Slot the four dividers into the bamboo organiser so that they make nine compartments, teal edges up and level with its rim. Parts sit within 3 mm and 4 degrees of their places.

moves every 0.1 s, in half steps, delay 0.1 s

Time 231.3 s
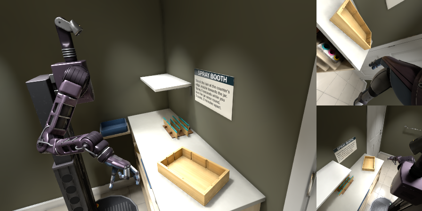C521 R460621373507590458599500516081t513489603i520589604m505590605r492533556l482533550e373593409

B496499531
B494499539
B493499546
B492498553
B492498559
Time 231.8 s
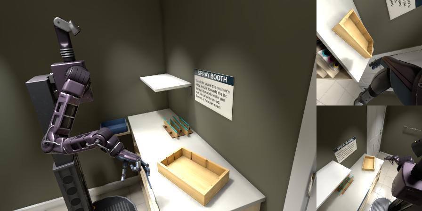C521 R470621384513590459596500529081t513489603i520589604m505590605r492533556l482533550e380593409

B491498564
B490498569
R501498504 B489497574
B489497577
B489497579
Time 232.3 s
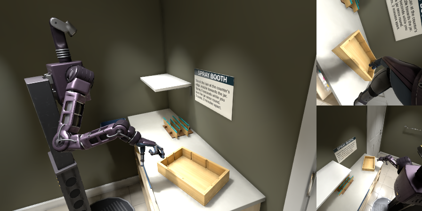C521 R486621409522590463586500552081t513489603i520589604m505590605r492533556l482533550e392593410

B489497581
B489497582
B489497582
B488497581
B488497579
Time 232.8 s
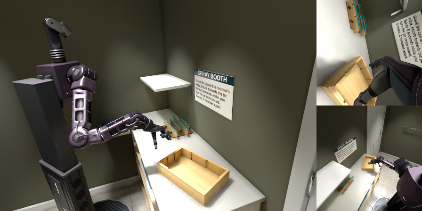C521 R497621444532590472566500575081t513489603i520589604m505590605r492533556l482533550e407593416

B489498576
B490498573
B491498568
B491497564
B492498558
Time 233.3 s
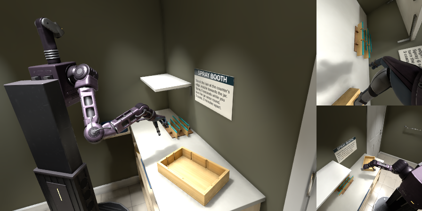C521 R496621477539590482542500591081t513489603i520589604m505590605r492533556l482533550e418593425

B492498552
B493499545
B495499537
B496499530
B497499522
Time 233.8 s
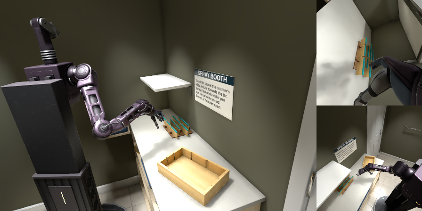C521 R491621498542590490524500597081t513489603i520589604m505590605r492533556l482533550e424593433

B498500514
hold
hold
hold
hold
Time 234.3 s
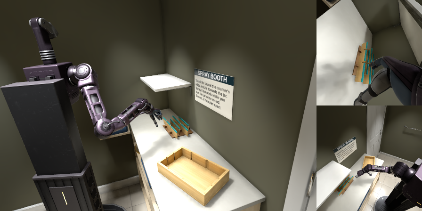C521 R489621503542590492519500598081t513489603i520589604m505590605r492533556l482533550e425593435

R500502508500504500500t500505501i500493501m500494500
R503504516500510500500t500512501i500485501m500488500
R506508527500520500500t500513501i500487501m500488500
R511512536499526498500t500512500i500489500m500488500
R514516544499528498500t500512500i500489500m500488500
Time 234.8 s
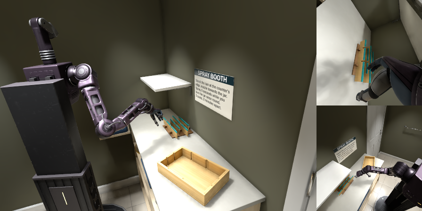C521 R490623507541590488529499596062t513502605i520575606m505577605r492533556l482533550e425595439

R515518548499528498500t500512500i500490500m500488500
R515516548499530498500t500512500i500489500m500488500
R515516548500530500500t500511500i500488500m500488500
R515516548500530500500t500510500i500493500m500490500
R517516549497530499500t500503500i500495500
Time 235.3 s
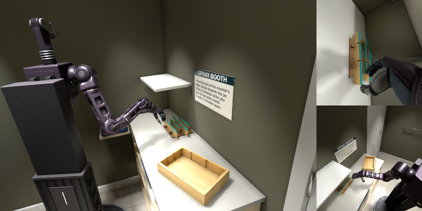C521 R495627518537590477553500585026t513519605i520557606m505558606r492533556l482533550e424602458

R515516548497528499500t500504500
R515516548499528498500t500503499i500496499m500498499r500501499
R515516548499530498500t501511497i499494498m500495498r500500498l500500498
R517516547499530498500t500501500i500500499m500499500r500500499l500501500
R517516547500528500500i500502501m500501501l500500501
